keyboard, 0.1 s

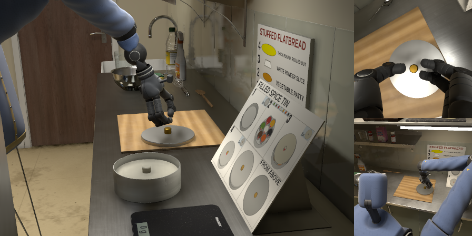R -34 482 1488, 42 91 5, -30 19 -93, 30, tips 0 -27 159, 15 26 160, -15 26 160. Base. Camera 560, 0 30 95, 100 1 0

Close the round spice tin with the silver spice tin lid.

> f2 w2
